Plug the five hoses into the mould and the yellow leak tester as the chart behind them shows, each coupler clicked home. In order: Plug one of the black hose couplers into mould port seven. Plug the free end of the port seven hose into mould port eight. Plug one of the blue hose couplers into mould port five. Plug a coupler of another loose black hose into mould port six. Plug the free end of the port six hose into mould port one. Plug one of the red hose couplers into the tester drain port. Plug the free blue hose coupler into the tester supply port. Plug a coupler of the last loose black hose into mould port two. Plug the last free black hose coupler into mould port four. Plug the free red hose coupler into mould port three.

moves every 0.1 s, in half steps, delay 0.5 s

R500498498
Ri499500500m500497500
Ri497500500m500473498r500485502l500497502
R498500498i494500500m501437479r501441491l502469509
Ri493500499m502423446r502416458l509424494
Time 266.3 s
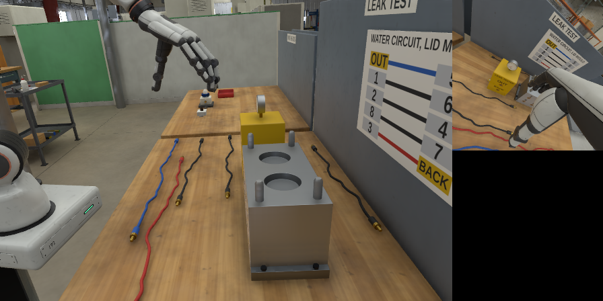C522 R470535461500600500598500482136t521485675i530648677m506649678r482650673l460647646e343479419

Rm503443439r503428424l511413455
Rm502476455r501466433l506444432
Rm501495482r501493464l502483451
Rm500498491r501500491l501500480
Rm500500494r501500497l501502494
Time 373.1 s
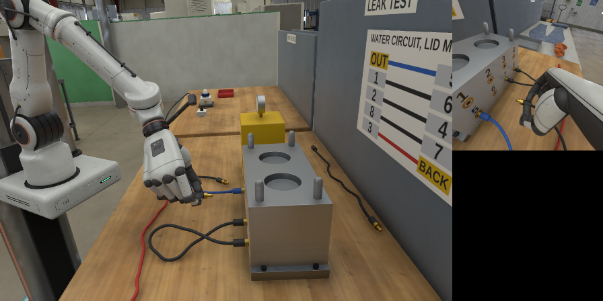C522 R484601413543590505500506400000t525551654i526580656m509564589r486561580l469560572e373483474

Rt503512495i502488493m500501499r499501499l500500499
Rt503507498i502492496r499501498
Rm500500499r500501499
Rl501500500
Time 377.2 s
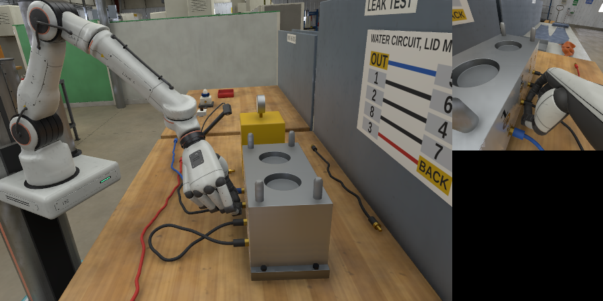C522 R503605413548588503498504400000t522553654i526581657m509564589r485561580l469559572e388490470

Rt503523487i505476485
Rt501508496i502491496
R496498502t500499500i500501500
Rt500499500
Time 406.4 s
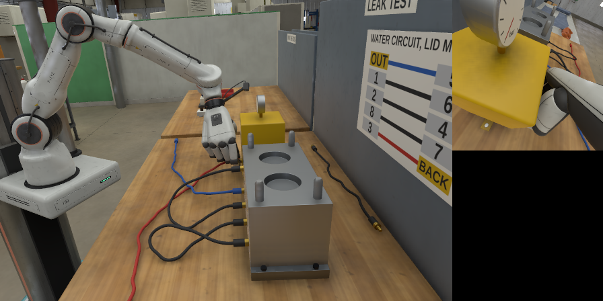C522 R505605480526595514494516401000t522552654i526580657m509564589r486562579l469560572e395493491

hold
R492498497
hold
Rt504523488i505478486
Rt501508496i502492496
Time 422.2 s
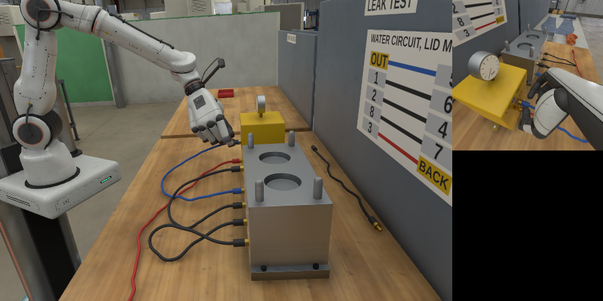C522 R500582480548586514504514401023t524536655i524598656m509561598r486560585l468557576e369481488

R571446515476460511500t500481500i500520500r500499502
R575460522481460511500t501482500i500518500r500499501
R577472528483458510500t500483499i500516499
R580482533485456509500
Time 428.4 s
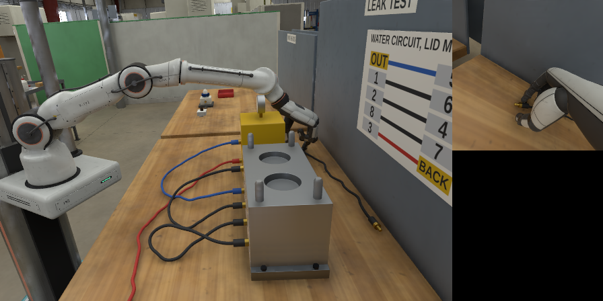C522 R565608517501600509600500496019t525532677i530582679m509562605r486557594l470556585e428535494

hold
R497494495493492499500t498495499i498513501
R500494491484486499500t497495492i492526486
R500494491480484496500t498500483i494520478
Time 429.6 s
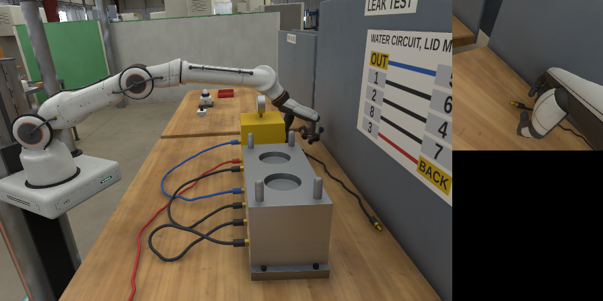C522 R566607514504599490599497513028t522531658i523599657m509562605r486557594l470556585e429536496

R498494492483484497500t500501499i500496499m500500501l501500500
R498496492490490498500t502513495i503485494m500500496r500501497l501501497
Rt501500500i500499500m500501500r501500500l501500500
R497498499t500498502i499504502m500500501l500500501
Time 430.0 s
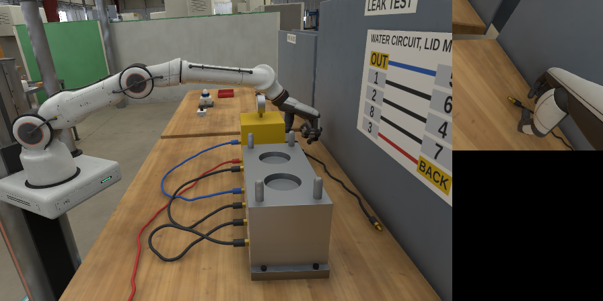C522 R567606511508597477596498527015t524541654i525593656m509562604r486557593l470556584e428535497

Rm500500503r500500502
R496498502
R498508514t500499500
R499520527
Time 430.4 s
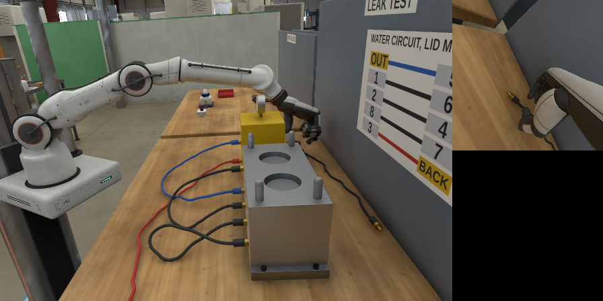C522 R567605509512594468593500536005t525547652i526584653m509562603r485557592l470556583e428535497

R498526528
R496526520
R495522509
R496516502
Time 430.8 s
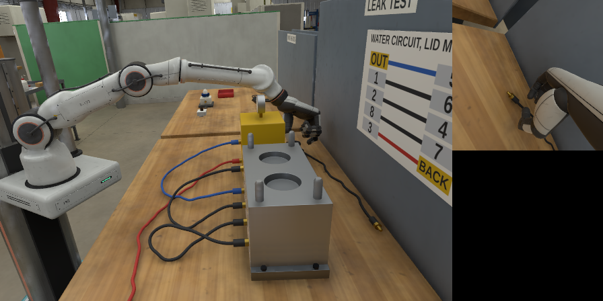C522 R567606510512594468593500536014t524542655i524592656m509562605r486557594l470556584e428535498

R497506499
hold
hold
Rt500506500i500496500
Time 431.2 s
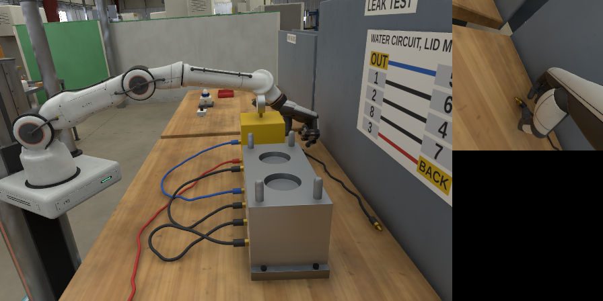C522 R567611515512594468593500536014t524541654i524592656m509562605r486557594l470556585e429538500

hold
Ri501495500
Ri501495500
Rt500501500
Rt500501500i500495500
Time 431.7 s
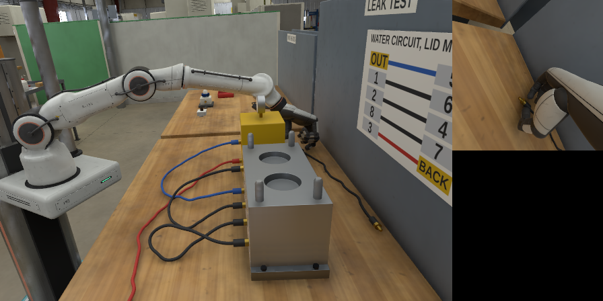C522 R567614515512594468593500536014t524541654i524592656m509562605r486557594l470556585e429539500

Rt500503500i500496500
Rt500503500i500496500
Rt500504500i501495500
Rt500502499i500497499
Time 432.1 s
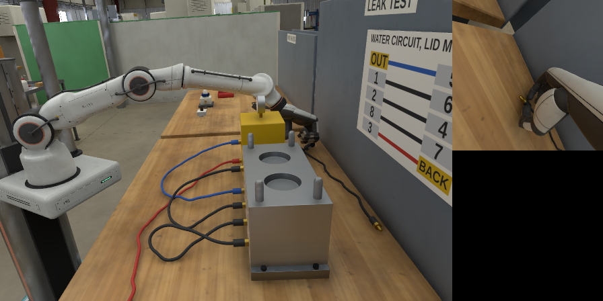C522 R567614515512594468593500536006t525547654i525586656m509562605r486557594l470556585e429539500

Rt501509495i502491495m500500496r500500496l500500497
Rt502516491i503485491l501500496
R497492504t502517491i503484490m500500495r500500496l501501496
R495484513t502514493i502486493m500500495r500500496l501501496
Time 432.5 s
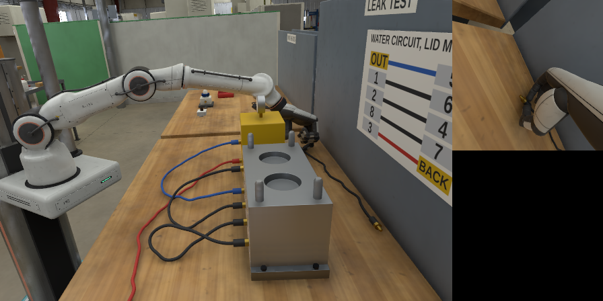C522 R567614515512594468593500536002t524549655i526583657m509562605r486557594l470556585e429539500

R491478524t502510496i502490496r500500496
R485482534t501508497i501492497m500500496r500501496l501501497
R481488540m500500496r500501496l500501497
R478492542498498501500m500500496r500501496l500501497
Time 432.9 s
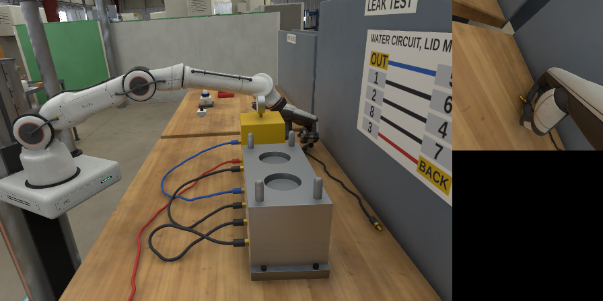C522 R567614515512594468593500536000t524550654i526581656m509562602r486557591l470556582e429539500

R477496540t502510495i502490495m500500496r500501496l500501497
R479496539t501508496i501492496m500500496r500501496l500501497
R479494539m500501496r499501497
R479494539t502510495i502491495r499502498l500501498
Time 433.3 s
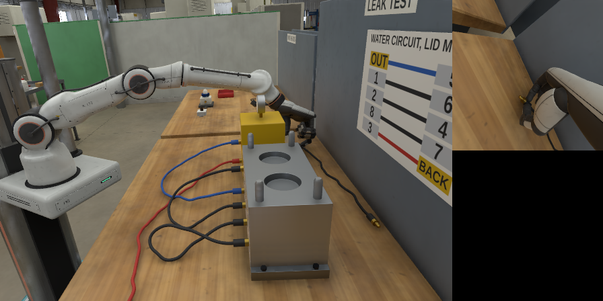C522 R565611521512594468593500536000t524550654i526581656m509562596r486558586l470557577e427536503

R478496537t501508496i501492496m500502498
R478496537t502510495i502491495r500502499
R478496537t502509496i502491496r500502499
R478498537
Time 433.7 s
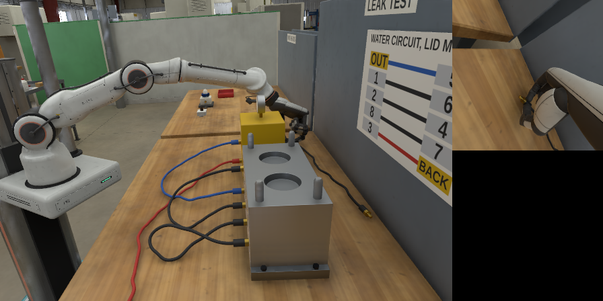C522 R561610530512594468593500536000t524550654i526581656m509562591r486559581l469559573e425533507

R479498539502498499500t501508496i501492496
R477496540
R477498540
R479504539
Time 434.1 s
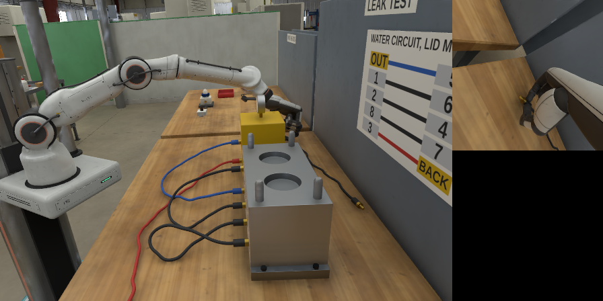C522 R557610539512594468593500536001t524550654i526581656m509564589r486560579l469560572e423530510

R483510530
R486510522
R491506513
R494500505
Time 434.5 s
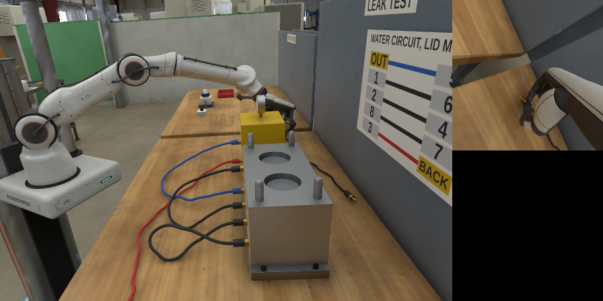C522 R553610548513594468593500537001t524550654i526581656m509564589r486561579l469560572e420528514

R496498502
hold
hold
hold
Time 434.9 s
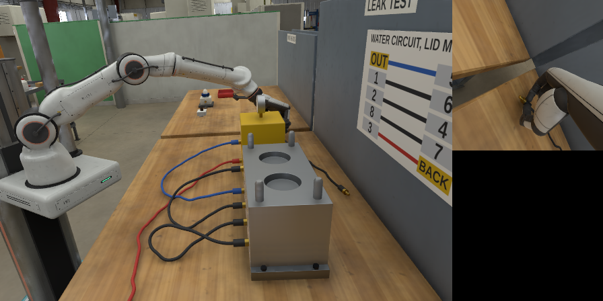C522 R550612554513594468593500537001t524550654i526581656m509564589r486561579l469560572e420529516

R497494499t501504498i501496498
R498492501t501500500i500499500
Rt500499500i500501500
R498496501t500498500i500502500
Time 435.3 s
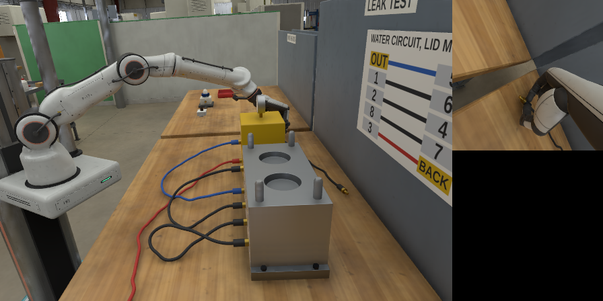C522 R550613555513594468593500537001t524550654i526581656m509564589r486561579l469560572e420529517

R497494499t500498500i500502500
R496492497503500501500t500496500i499505500m500499503r500499502l500499502
R498484492518502505500t500493500i499509500m500498509r500498506l501498505
R499476485534504511500m500498512r500495507l502496506
R500476480543504515500m500498510r500498508l501498507
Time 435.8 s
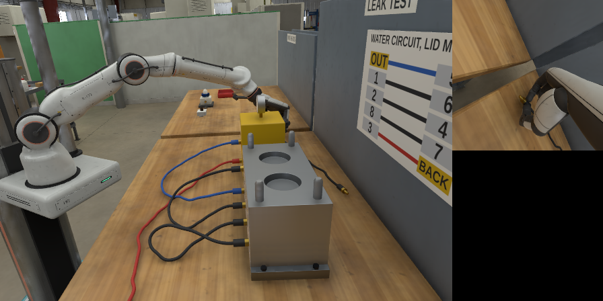C522 R550612555513594468593500537003t525549655i526582657m509564589r486561579l469560572e420529517

R499486483544504514500t500499500m500500508
R500492482544504514500r500500506l500500504
R500492482544506514500r500500503
R500492482545506516500m500500501r500500503l500500502
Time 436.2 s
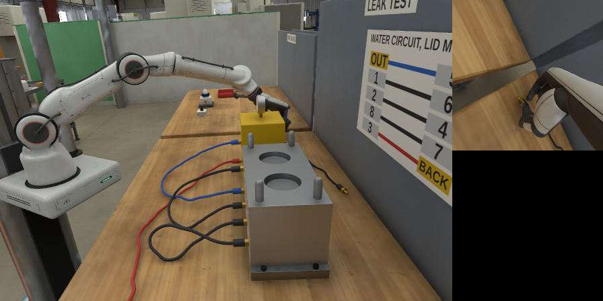C522 R550610555510597477593499536011t525544655i525589657m509562594r486560583l469558575e420527513

R499496483545504516500r500500502l501500502
R499496483544504514500
R499496485542504514500m500500501l501499502
R499496489527504510500
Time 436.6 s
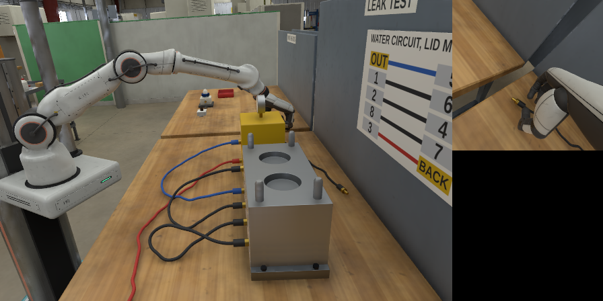C522 R549608553499600508594499533014t524541654i525592657m509562604r486557591l469556582e423526504

R497496495511502504500
hold
hold
hold
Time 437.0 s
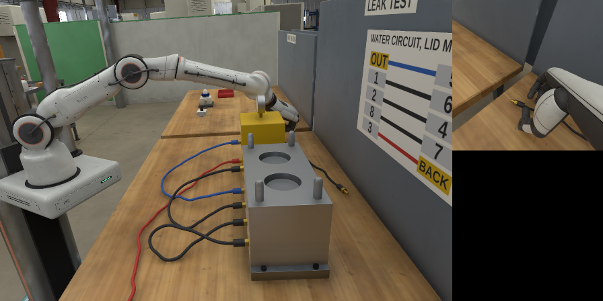C522 R549607551488591539595499530014t524541655i525592657m509562605r486557593l470556584e426531495

hold
R500508513502506499500
R501520526502510499500
R499528527
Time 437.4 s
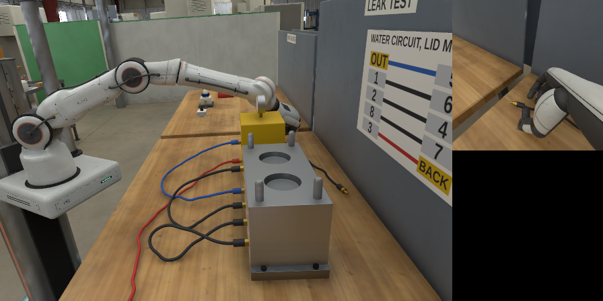C522 R549606551486588546596500529014t524541655i525592657m509562606r486557593l470555585e427531494

R498528519
R497522508
R496514502
hold
R497502499
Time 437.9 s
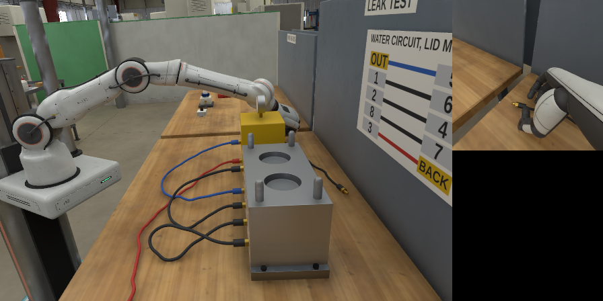C522 R550609555488587547597500525014t524541655i525592657m509562606r486557593l470555585e427532497

R497500499
hold
Rt500502500i500497500
Rt500505500i500495500
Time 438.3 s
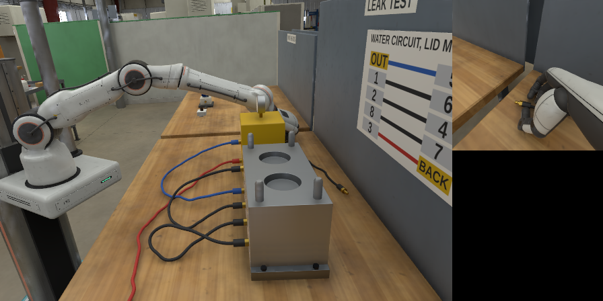C522 R550614556488587547597499525014t525541654i525592656m509562606r486557593l470555585e427534497

hold
Ri500495500
Rt499502500i500495500
Rt499502500
Rt499502500i500495500
Rt499503500i500495500
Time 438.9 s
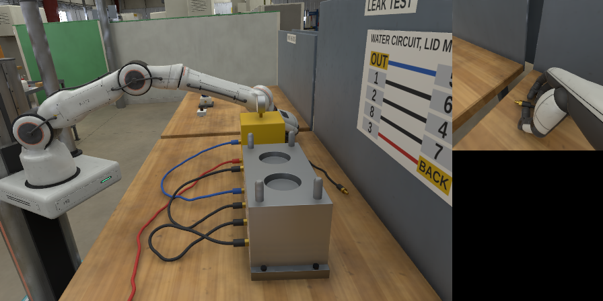C522 R550614556488587547597499525010t525544654i525588656m509562606r486557593l470555585e428534497

Rt500504500i501495500
Rt500502499i501497498m500500499l500501499
Rt501509496i502491495m500500496r500500497l500501497
Rt502516492i503485491m500499495r500500496l501500496
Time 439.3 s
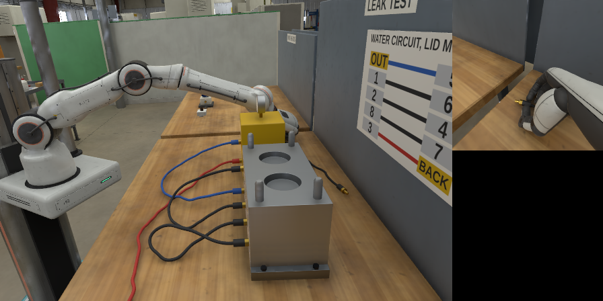C522 R550614556488587547597500525004t525547654i525584656m509562606r486557593l470555585e428534497

R498494501t502518491i503484490m500500495r500500496l501501496
R501472502t501517493i502485492m500500495r500500496l501501496
R502444504t501513495i502489495m500500495r500500496l501501496
R497410493500502500500t500509497i501492497m500500496r500501496
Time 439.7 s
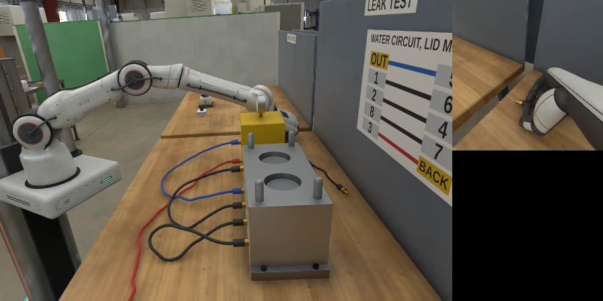C522 R550614556488587547597500525002t525548654i526581657m509562605r486557593l470555584e428534497

R490388478500504500500t501508497i502493497m500500496r500501496l500501497
R485378458501508502500t501510496i501490495m500500496r499501496l500501497
R482376447502510504500t501512495i502488494m500500496r499501496l500501497
R479378441502512504500t502514494i502487493m500501496r499501496l500501497
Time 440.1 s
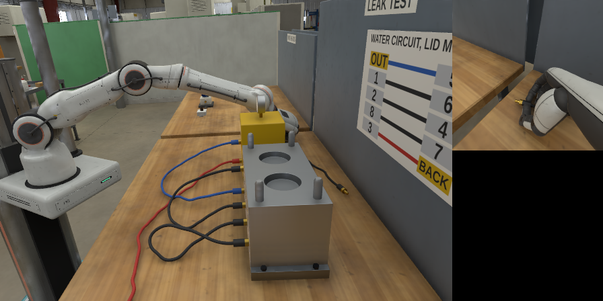C522 R550611557488587548597500525000t525550654i526579656m509562598r486557588l470557579e427532497

R476376440502514504500t502516493i503485492
R476378440502514504500t502518491i503483490m500502498r500502498l500501498
R475378443504516503500l500501499
R476378445503518501500t503518491r500502499
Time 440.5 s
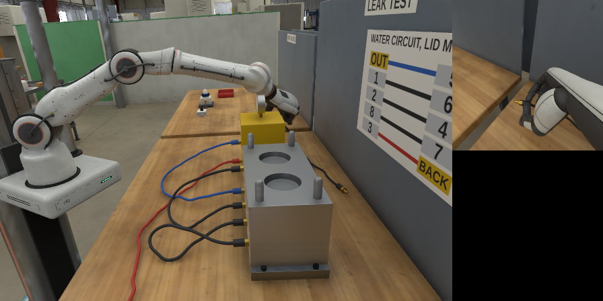C522 R548588551490587549598500520000t525550654i526580657m509561593r486558583l470558575e420519494

R473372448504518500500
R472370454504520500500
R465370459504522500500
R453374471504522500500
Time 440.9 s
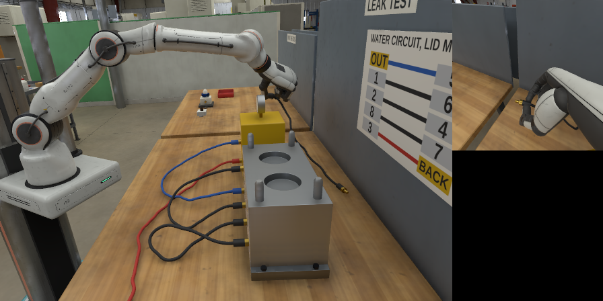C522 R544561538494585552600501508000t525550654i526580656m509563589r486559580l469559572e411506489

R440380484504524500500
R420400509504522503500
R402420531503518507500
R390444548504516509500
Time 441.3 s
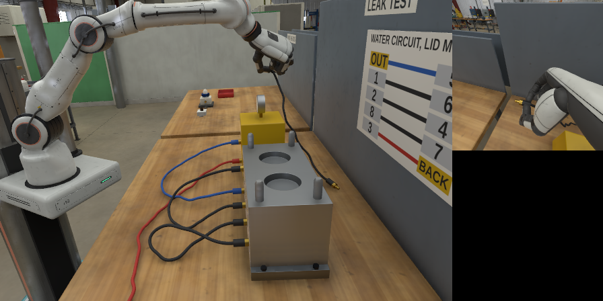C522 R540534528503583555600501493000t525550654i526580656m509564589r486560579l469560572e400496486

R382460554504514509500
R376474556504514509500
R376486552503514512500
R374500542503514512500
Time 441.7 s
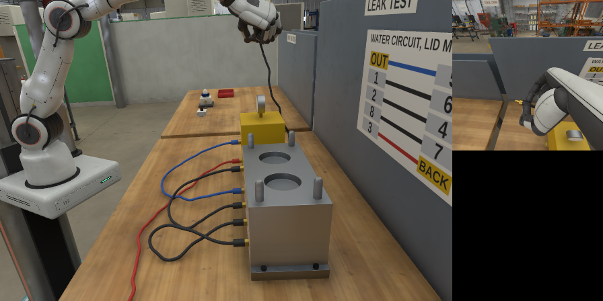C522 R526511527512581557597503476000t525550654i526580656m509564589r486561579l469560572e382485487

R380512521503514512500
R388530487503518512500
R402546451501524511500
R419558423498526510500
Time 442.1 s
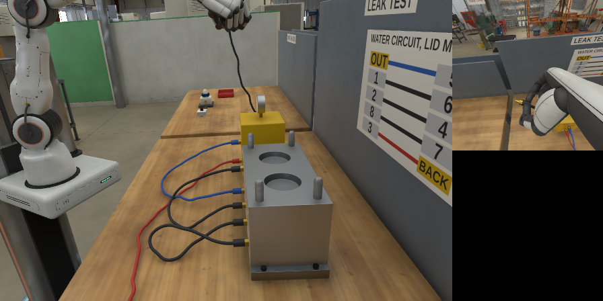C522 R500503538515579559593510464000t525550654i526580656m509564589r486561579l469560572e358478487

R435564405496528511500
R450566393496528511500
R459566389495528509500
R467568387493528508500
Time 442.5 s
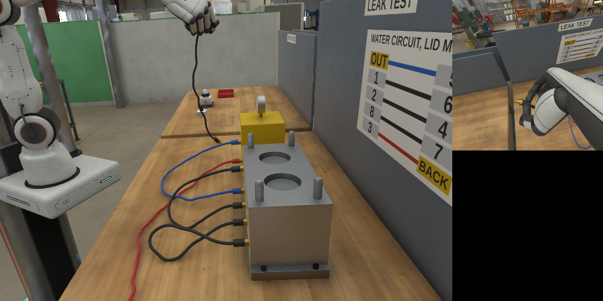C522 R478506541518578560587516453000t525550654i526580656m509564589r486561579l469560572e340478483

R472566385493530508500
R478566382490530507500
R482566382490530507500
R490566385492530506500
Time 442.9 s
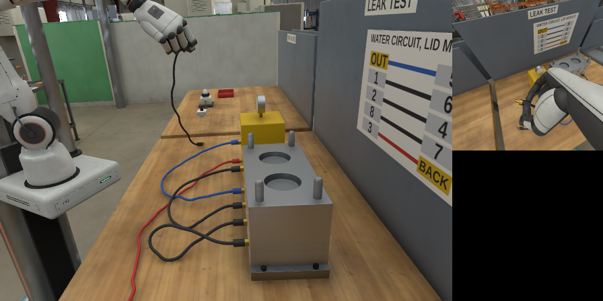C522 R463521518527580554572521434000t525550654i526580656m509564589r486561579l469560572e318482478

R497566382492530506500
R504564381492528506500
R510562380492528506500
R516560384492528506500
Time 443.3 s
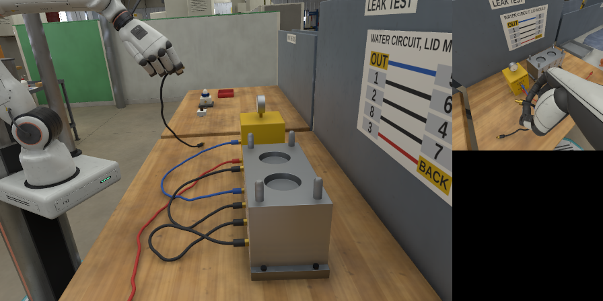C522 R458536493535583544555520419000t525550654i526580656m509564589r486561579l469560572e311485483

R522562382491528504500
R527560383493526503500
R531562384495526503500
R538564387494524501500
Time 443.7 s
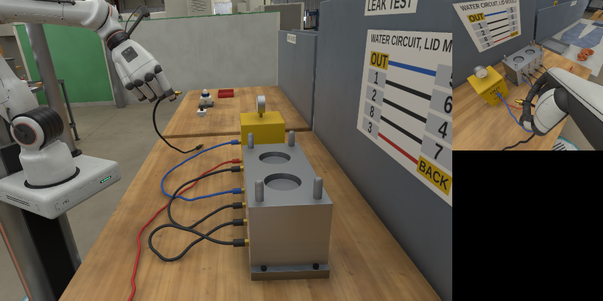C522 R459550468539585534537519409000t525550654i526580656m509564589r486561579l469560572e316483489

R544566391494524501500
R554566399496522500500
R563566413496518500500
R570564443496512500500
